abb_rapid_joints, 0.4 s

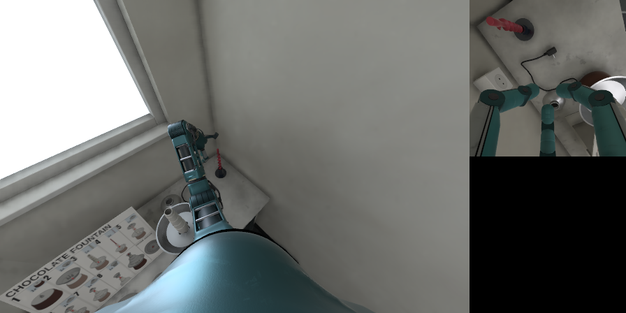R joints -23 39 88 -24 -93 -152, 582 167 325, 0 -2 -100, -97 24 0, 27, tips 0 -22 152, 19 11 152, -18 11 152. Torso joints 773. Base. Head 0 51. Camera 106 0 922, 63 0 -78, 0 -100 0
MoveAbsJ [-23.4,39.2,88.0,-23.5,-93.3,-151.8], vmax, fine, tool0;
g_MoveTo 26.7;
Set_thumb [0.0,-22.0,152.4];
Set_index [18.9,10.9,152.2];
Set_middle [-18.3,10.6,152.5];
Set_torso [773.3];
Set_base [0.0,0.0,0.0];
Set_head [-0.1,51.1];

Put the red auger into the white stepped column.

MoveAbsJ [-23.4,39.9,88.7,-23.6,-94.6,-152.3], vmax, fine, tool0;
g_MoveTo 27.3;
Set_thumb [0.0,-22.2,152.4];
Set_index [19.3,11.0,152.3];
Set_middle [-18.7,10.7,152.6];
Set_torso [749.7];
Set_base [-0.1,0.0,0.0];
